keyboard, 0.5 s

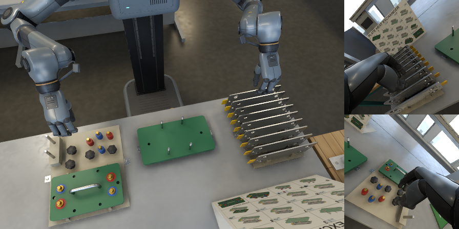R -327 641 344, 0 100 1, 24 1 -97, 27, tips 17 25 123, 25 68 124, 6 69 125, -15 69 121. L 335 634 507, 0 100 -1, -24 1 97, 16, tips 16 -31 124, 25 -63 125, 6 -63 124, -13 -40 67. Base. Camera 803, 1 86 52, 100 -2 0

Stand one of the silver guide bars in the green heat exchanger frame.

R> a37 f8 s4 k2 x1 L> d29 f7 w25 k2 l1 x1
